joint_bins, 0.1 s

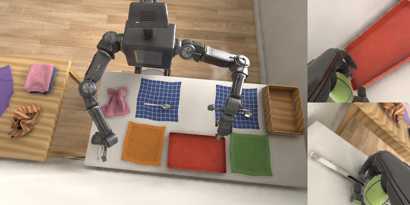R joints 92 17 -114 55 77 -96 130, 603 -253 0, 0 0 -100, -4 -100 0, 7, tips 18 31 106, 18 64 107, 6 43 74, -10 40 66, -21 39 59. L joints 38 81 -25 105 74 -70 20, 469 444 121, 0 1 -100, -100 0 0, 24, tips 17 -20 106, 16 -74 108, 6 -44 74, -10 -40 66, -21 -39 59. Torso joints 319. Base. Camera 640 90 1125, -29 -3 -96, -10 99 0

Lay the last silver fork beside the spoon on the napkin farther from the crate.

128 128 128 127 128 128 128 7 128 132 128 129 126 128 128 128 128 128 128 128 128 128 128 128 128 128 128 128 128 128 65 128 128 128 128 128 128 128 128 128 128 128 128 128 128 128 128 128 128 128
